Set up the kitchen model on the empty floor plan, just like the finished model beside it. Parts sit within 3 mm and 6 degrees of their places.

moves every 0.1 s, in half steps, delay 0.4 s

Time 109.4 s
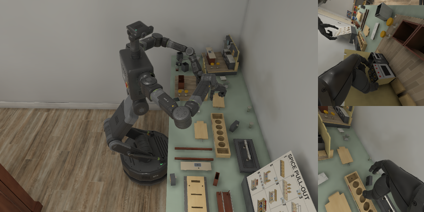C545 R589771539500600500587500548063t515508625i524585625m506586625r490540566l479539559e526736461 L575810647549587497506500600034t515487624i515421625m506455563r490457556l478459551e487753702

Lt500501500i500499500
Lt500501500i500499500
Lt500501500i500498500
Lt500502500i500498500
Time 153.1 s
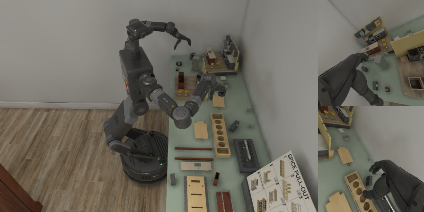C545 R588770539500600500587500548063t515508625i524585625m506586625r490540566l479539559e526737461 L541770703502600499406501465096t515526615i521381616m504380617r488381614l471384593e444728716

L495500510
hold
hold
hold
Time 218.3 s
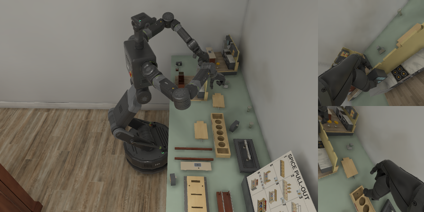C545 R592770567500600500588500548034t515513624i515580625m506544574r490540566l478539560e527729490 L583789658499598521400498508020t516478624i515430625m507455563r490458556l478458551e512714711

hold
L496498501t500487497i502512497r500499500
Lt500496499i501504499r500499500
L499496501t500501500i500499500r500501500
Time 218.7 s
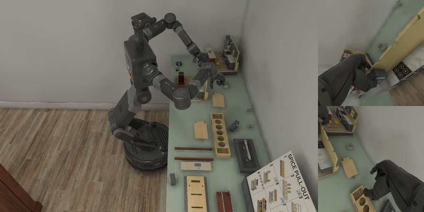C545 R592771567500600500588500548034t515513624i515580625m506544574r490540566l478539560e527729490 L583791658500594534400497508020t515478624i515430625m507455563r490458556l478458551e516713704

L499496501t500501500i500499500r500501500
L499494501t500502500i500499500
L496488501t500502500i500498500
L497468503t500505500i500494500m500500502r500500501l500501501
L501450507497498500500i500495500m500501506r500502503e487472504
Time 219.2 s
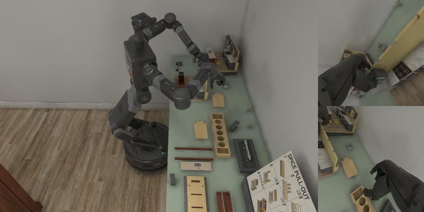C545 R592771567500600500588500548034t515513624i515580625m506544574r490540566l478539560e527729490 L583790658500594534400497508022t515479624i515429625m507455563r490458556l478458551e516713704

L522442540492494500500r500501506l501502505e477476522
L543448575486490500500t500501500m500500506l501501504e471494542
L553464596483488500500t500499500m499500506r500500503e473512547
L550478591482490498500t500499500r500500502l501501503e479516539
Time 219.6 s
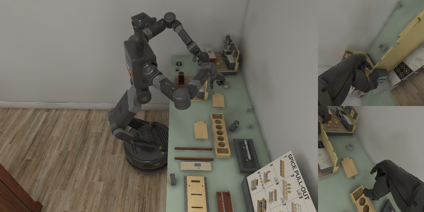C545 R592771567500600500588500548034t515513624i515580625m506544574r490540566l478539560e527729490 L583787658500594534400497508028t515483624i515424625m507455564r490458557l478459551e515712704

L540492572484492498500m500500503r500500502
L527500549490494498500r500500502l500501503
L512500524m500500501r500500502
Lr500500502
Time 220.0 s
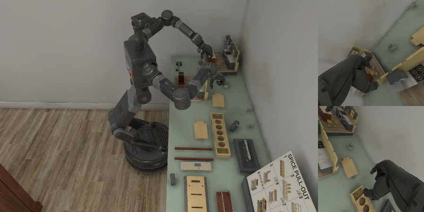C545 R592770567500600500588500548034t515513624i515580625m506544574r490540566l478539560e527729490 L591778671498597525400498502029t515484624i515423625m506456572r490459562l479460556e510710710

L497498503
Ll500499501
hold
hold
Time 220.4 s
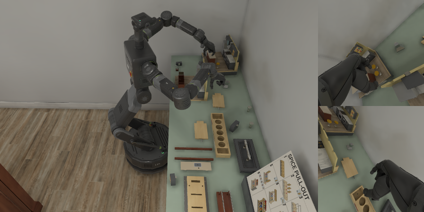C545 R592771567500600500588500548034t515513624i515580625m506544574r490540566l478539560e527729490 L597778680498598519400498498029t515484624i515423625m506456574r490460565l479462559e509713714

B500500499
B500500491
B500500476
B500500458
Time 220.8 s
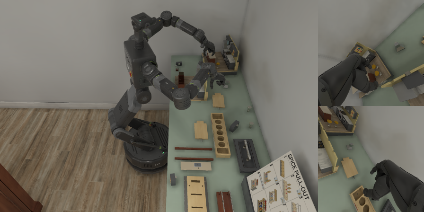C545 R592771567500600500588500548034t515513624i515580625m506544575r490540566l478539560e527729490 L596778680498598519400499498029t515484624i515422625m506456574r490459566l478461560e509713714

B501501443
B501501435
B501501431
B501500431
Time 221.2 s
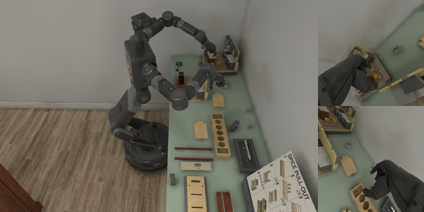C545 R590771562500600500590500544034t515513624i515580625m506544575r490540566l478539560e523729489 L599778674499598519400499503029t515484624i515423625m506456574r490459566l478461560e511713713

B501500438
B500500450
B500500466
B500500484
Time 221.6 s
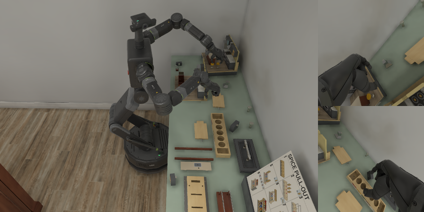C545 R579771538500600500596500527034t515513624i515580625m506544575r490540566l478539560e501729480 L609778647503598519402498522029t515484624i515422625m506456574r490459566l478461560e529713703

hold
hold
L515516516496498501500 B500500499
L535538531493496501500
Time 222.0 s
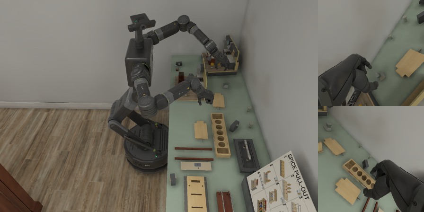C545 R568771523500600500599500514034t515513624i515580625m506544575r490540566l478539560e480729475 L613778627505598519406498534029t515484624i515422625m506456574r490459566l478461560e542713691

L555568547489492503500
L568590557486490502500
L570604560484490504500e516582496
L569608559483492502500e513580488
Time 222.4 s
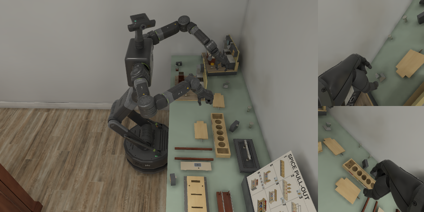C545 R568770523500600500599500514034t515513624i515580625m506544575r490540566l478539560e480729475 L615780629504598517406498534029t515484624i515423625m506456574r490459566l478461560e543714691

L559600548486492500500e510576479
L548588540489494500500e508578476
L532566528492496500500e506564478
L522546520494496500500
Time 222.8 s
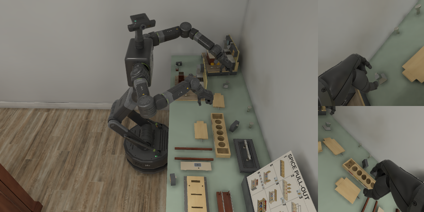C545 R568771523500600500599500513034t515513624i515580625m506544575r490540566l478539560e479729475 L628799639501600508404498528029t515484624i515422625m506456574r490459566l478461560e546728692

L511522512
L504510504
hold
L499498501
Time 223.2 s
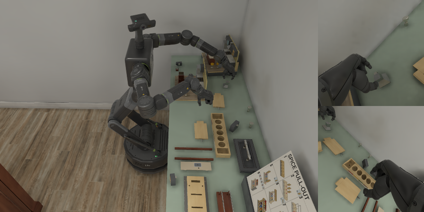C545 R568771523500600500599500513034t515513624i515580625m506544575r490540566l478539560e479729475 L636814645499600501403499525029t515484624i515423625m506456574r490459566l478461560e547742688

hold
hold
hold
hold
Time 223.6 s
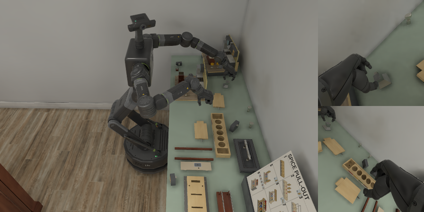C545 R568770523500600500599500514034t515513624i515580625m506544575r490540566l478539560e479729475 L638818646500600500403500523029t515484624i515423625m506456574r490459566l478461560e548745686

L498496504
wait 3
L497514500
L497530500499500499500t500497500i500503500
L497540500t500492500i500508500
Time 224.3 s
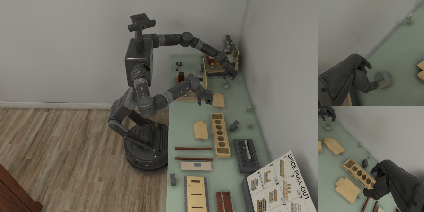C545 R568771523500600500599500514034t515513624i515580625m506544575r490540566l478539560e479729475 L638817647500600501403500523029t515484624i515423625m506456574r490459566l478461560e547745687

L497534503499498499500t500495500i500506500
L496522501t500495499i500505499m500500499r500500499l501500499
Lt500500501i500502500m500500501r500501500l501500500
Lt500497500i500504500m500500501
L499496501t500497500
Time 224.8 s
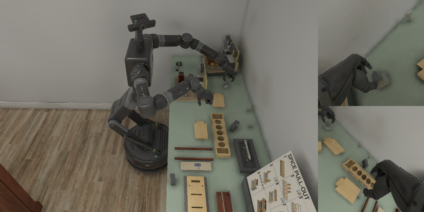C545 R568771523500600500599500514034t515513624i515580625m506544575r490540566l478539560e479729475 L638822646500600500403500523024t515480624i515426625m506456574r490459566l478461560e547748685

Lt500495500i500504500
Lt500495499i500505499m500500499r500499499l500500499
Lt501489497i502511497m500500497r500500497l500500497
Lt501483495i502517495
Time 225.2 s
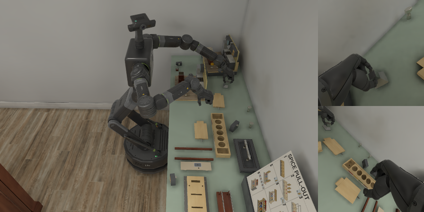C545 R568771523500600500599500514034t515513624i515580625m506544575r490540566l478539560e479729475 L638825646501600500403501523018t515477625i515430625m506457575r490460566l479461560e547750685

Li502515496m500500497r500500497l500500497
L496484501i502516496m500500497r500500497
L490460501499500501500m500500497r500500497l501499498
L474432502496498501500m500500497r500500497l501499498e495444544
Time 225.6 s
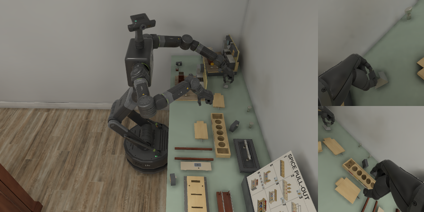C545 R568771523500600500599500513034t515513624i515580625m506544575r490540566l478539560e479729475 L638825646501600500403501523015t515475624i515432625m506457573r490460565l479461559e547750685

L449408504491496503500
L426396504490494504500i502516495m500500497r500499497l500500498
L415390503487492504500
L414392502487492504500m500500497l500500498e458428578
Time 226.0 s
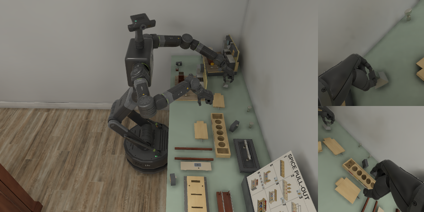C545 R568771523500600500599500514034t515513624i515580625m506544575r490540566l478539560e479729475 L637822646500600500403500523014t515474624i515432625m506457569r490460561l479460555e547748686

L414388502487494504500e454434571
L416390502489494505500m500499498r499499499l500499499e452442562
L418388501487494504500e450444555
L408404502486492505500
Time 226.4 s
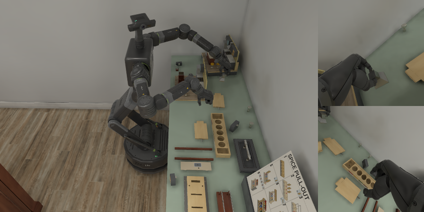C545 R568770523500600500599500514034t515513624i515580625m506544575r490540566l478539560e479729475 L625804646499600493402500519014t515474624i515433625m506457566r491460558l479460553e542733702

L395418500484492504500m500499499r500498499l500499499
L381448502483490505500
L373478502480490505500
L395514503483492505500e451516547
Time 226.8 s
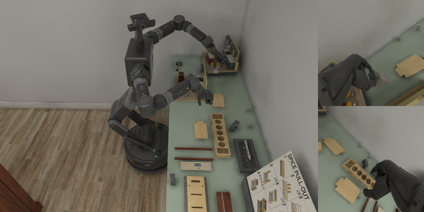C545 R568771523500600500599500514034t515513624i515580625m506544575r490540566l478539560e479729475 L611784646498599486401500515015t515474624i515433625m506456564r490459557l479459552e533721715

L442550503e477522525
L487566504496498501500
L510558505
L514534503
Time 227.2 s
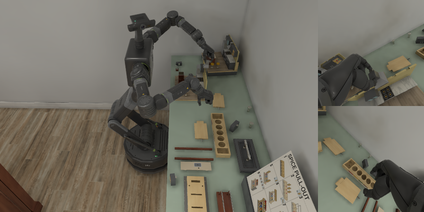C545 R568770523500600500599500514034t515513624i515580625m506544575r490540566l478539560e479729475 L587771645498596473400499507015t515474624i515433625m506455563r490457556l478458551e521718727

L508514503
L503504503
hold
L499500501
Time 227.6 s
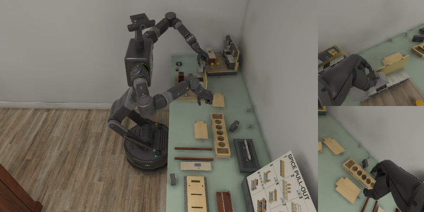C545 R568770523500600500599500513034t515513624i515580625m506544575r490540566l478539560e479729475 L580780645497595469400499505015t515474624i515433625m506455563r490457556l478458551e518723731

hold
hold
hold
hold
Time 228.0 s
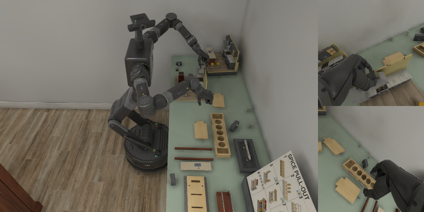C545 R568770523500600500599500514034t515513624i515580625m506544575r490540566l478539560e479729475 L582783646497595469400499505015t515474624i515433625m506455563r490457556l478458551e519724730

L500500500
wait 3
L506502500501500501500
L513506499
L510512496501500501500
L503518497
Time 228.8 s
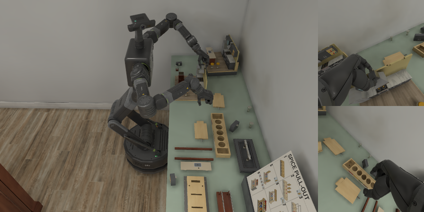C545 R568770523500600500599500514034t515513624i515580625m506544575r490540566l478539560e479729475 L582784646497595469400499505015t515474624i515433625m506455563r490457556l478458551e519724730

L497518497
L499514499
L498508504
L500504511503500500500
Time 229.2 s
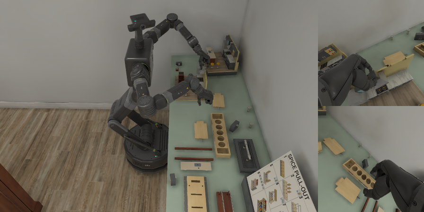C545 R568770523500600500599500514034t515513624i515580625m506544575r490540566l478539560e479729475 L583785645496595470400498505015t515474624i515433625m506455563r490457556l478458551e521724729

L500502508514500500500
L499500501527500499500e528476468
L499502496535500497500
L497504491535500497500
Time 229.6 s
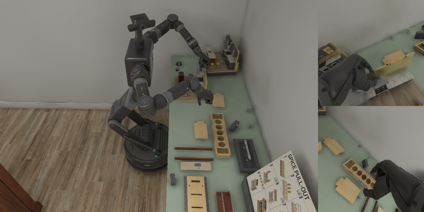C545 R568770523500600500599500514034t515513624i515580625m506544575r490540566l478539560e479729475 L583788645496595470400498505015t515474624i515433625m506455563r490457556l478458551e521726728

L499508493530500499500
L500508494521500499500
L499504499511500500500
hold
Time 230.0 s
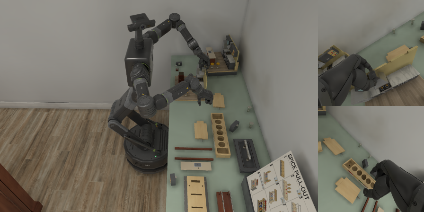C545 R568770523500600500599500513034t515513624i515580625m506544575r490540566l478539560e479729475 L583789645497599488400498505015t515474624i515433625m506455563r490457556l478458551e525722724

hold
hold
R524504502500512500500 Lt500491498i501508498
R555516503500524500500 Lt500499500i500501500
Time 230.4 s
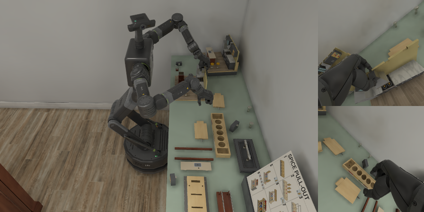C545 R568771523500600500599500514034t515513624i515580625m506544575r490540566l478539560e479729475 L583791645498600500400498504015t515474624i515433625m506455563r490457556l478458551e531720717

R588536505500538500500 Lt500501500i500499500
R607554506500546500500 L501496501t500502500i500499500
R616570506499550499500e620488554 L500494503t500502500i500499500
R616580506499550499500e621500564 L499488501t501500500i500501500
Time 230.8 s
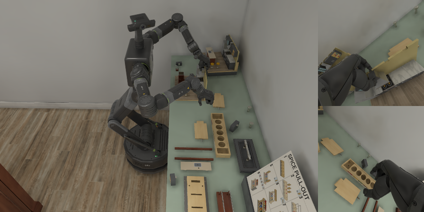C545 R569771523500600500599500511034t515513624i515580625m506544575r490540566l478539560e480729476 L583791645497600501400497505016t515474624i515433625m506455563r490457556l478458551e531720717

R613584506499550499500e615512573 L499470501t500505500i500495500m500501502r500501501l500501501
R610588506499548499500e614528582 L498450507500502500500t500509500i500490500m500501505r500501502e486474508
R605590503499546499500e605542591 L497434541501504499500t500509500m500500506r500502506l501502505e461474534
R599592503497544497500e596552599 L496428581500506497500i500494500m500500506r500501504l500501503e433482563
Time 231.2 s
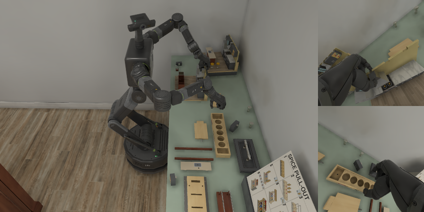C545 R592783524499600500598501478034t515513624i515580625m506544575r490540566l478539560e500725483 L583790645497600501400497505019t515477624i514431625m506455563r490457556l478458551e531719717

R583588504497538497500e581560597 L497440613499508499500m500500506l501501506e414506584
R568578505497532497500e564560594 L496450630499510499500m500501505r500502503e403518584
R547558503500522497500e543550575 L498460634500510500500r500502503l501501504e403528572
R531542501500516497500 L499464636500510500500r500501503l500500502e405532565
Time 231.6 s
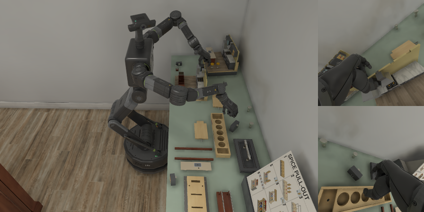C545 R614801525499600500586501449034t515513624i515580625m506544575r490540566l478539560e522730499 L584780649498600501400498506032t515485624i514421625m506456568r490459560l478460554e527715719

R517520498 L499470633500510500500l500500501
R506510497500504500500 L498478632500510500500r500499501
L498492617500510497500r500499501
R499498499 L497504602500508497500r500499501
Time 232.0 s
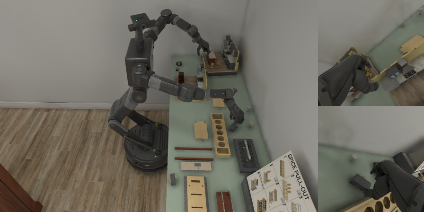C545 R626815526499600500574500433034t515513624i515580625m506544575r490540566l478539560e536741516 L583771675499600500401499513033t515487624i514420625m506457574r490461564l479461559e509718736

L498512576501506499500
L499510551
L498506524
L498502507500502500500
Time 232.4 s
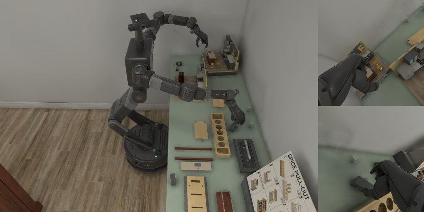C545 R628817526500600500573500431034t515513624i515580625m506544575r490540566l478539560e537744521 L583768700500600499402500519033t515487624i514420625m506457574r490460565l479461560e493726744

hold
hold
L497496497
hold
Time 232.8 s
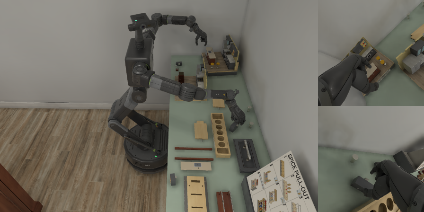C545 R628817526500600500573500431034t515513624i515580625m506544575r490540566l478539560e538744521 L583770709500600500402500521033t515487624i514420625m506457574r490460566l479461560e488729746

hold
L497494494
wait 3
R494516500
R491532503t500504500i500497500
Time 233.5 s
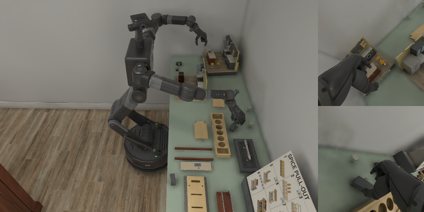C545 R628817526500600500573500431034t515513624i515580625m506544575r490540566l478539560e537744521 L583770709500600499402500522033t515487624i514420625m506457574r490460566l479461560e488729746

R491540503501500499500t500509500i500492500
R496532501t500502500i500497500 L497498497
R497520500t500506499i500495499m500500499r500500499l500500499
Rt500501500i500498500m499500500r500500499l501500500
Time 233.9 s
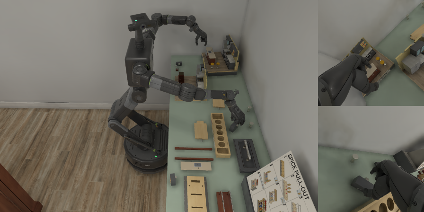C545 R628819526500600500572500431033t515513624i515580625m506544575r490540566l478539560e537744521 L583770709500600499402500522033t515487624i514420625m506457574r490460566l479461560e488729746

R499498499t500503500i500496500r500500501
Rt500503501i500496501r500500501
Rt500504500i500495500
Rt500501500i500497500m501500500
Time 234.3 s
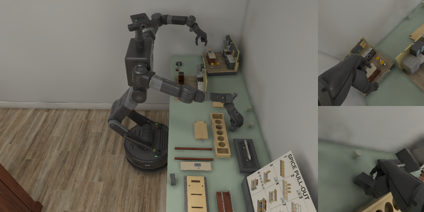C545 R627825526500600500572500431024t515520624i515573625m506544574r490540566l478539559e537748522 L583770709500600500402500522033t515487624i514420625m506457574r490460566l479461560e488729746

Rt500508499i500491498m501500498r500500498l500500498
Rt501515497i502485496m500500497r500500497l500500497
Rt501517496i502484496m500500497r500500497
R499484499t501519495i502482495m500500497r500500497l501500497
R499456499m500500497r500500497
R490428515499496501500m500500497r500500497l501501498
R472414549497490503500m500500497r500500497l500500498e495438477
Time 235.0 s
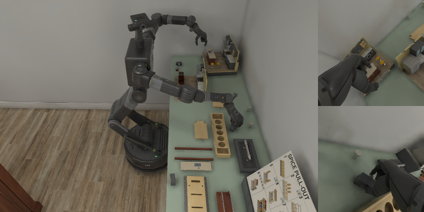C545 R627825526500600500572500431020t515522625i515570625m506543572r490540565l479539558e537748522 L583770709500600499402500522033t515487624i514420625m506457574r490460566l479461560e488729746

R458414581494484505500e492434483
R449416600493478507500m500500497r500501497l500500498e497436494
R446422606494476508500e500448503
R446422609494476508500e502444514
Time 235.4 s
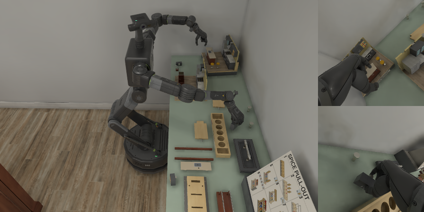C545 R627818527500600500573500432019t515523624i515570625m506544569r490540561l479539555e537744519 L583770709500600500402500522033t515487624i514420625m506457574r490460566l479461560e488729746

R445422610493476507500t501518496m500501498r500501499l500501499
R446424609493478507500
R443424609493476507500
R445422607493476507500m500501499r499501499l500501499e510452546
